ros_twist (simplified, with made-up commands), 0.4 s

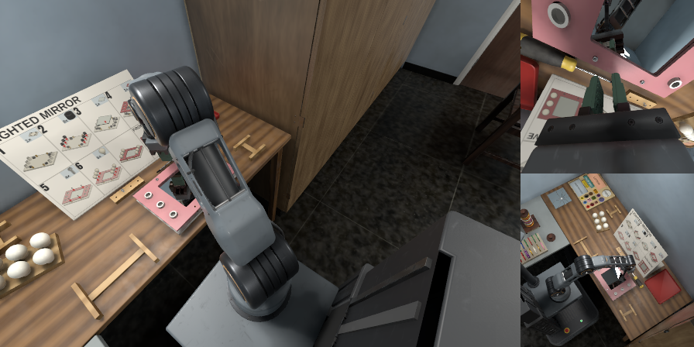R 539 -146 868, 0 1 -100, -63 78 0, 17. Base. Head -55 53. Camera -17 105 1454, 35 -50 -80, -82 -57 0

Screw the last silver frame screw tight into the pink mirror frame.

twist: {linear: {x: 0.035, y: 0.091, z: 0.021}, angular: {x: 0.01, y: 0.01, z: 1.38}}
gripper: {position: 0.017}
cmd_vel: {linear: {x: 0.000, y: 0.000}, angular: {z: 0.000}}
head: {pan: 0.00, tilt: 0.00}
